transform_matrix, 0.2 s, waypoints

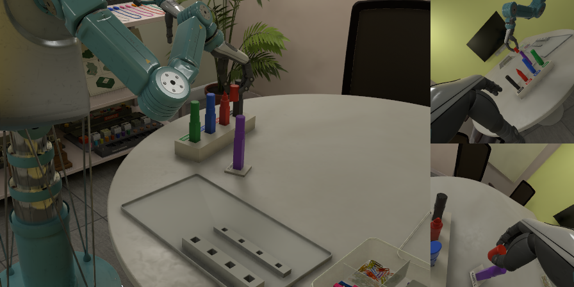R 458 -334 224, 1 -1 -100, 86 -51 2, 18, tips 15 31 124, 21 65 125, 4 64 125. L 592 103 234, 4 -26 -97, -17 95 -26, 96, tips 15 12 123, 21 -106 124, 4 -106 125. Base. Camera -444 -1375 747, 56 69 -45, 78 -62 2
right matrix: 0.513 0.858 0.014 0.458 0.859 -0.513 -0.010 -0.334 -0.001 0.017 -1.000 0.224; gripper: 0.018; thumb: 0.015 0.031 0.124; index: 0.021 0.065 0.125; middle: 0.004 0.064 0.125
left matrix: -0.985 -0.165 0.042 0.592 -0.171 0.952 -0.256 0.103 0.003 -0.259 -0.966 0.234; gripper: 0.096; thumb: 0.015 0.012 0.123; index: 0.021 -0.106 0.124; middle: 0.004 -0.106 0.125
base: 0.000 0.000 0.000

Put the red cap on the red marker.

right matrix: 0.406 0.913 0.019 0.519 0.914 -0.406 -0.008 -0.235 0.000 0.021 -1.000 0.216; gripper: 0.004; thumb: 0.016 0.041 0.122; index: 0.021 0.057 0.123; middle: 0.004 0.061 0.124
left matrix: -0.987 -0.156 0.041 0.591 -0.161 0.954 -0.253 0.103 0.000 -0.257 -0.967 0.234
base: 0.001 0.000 0.000
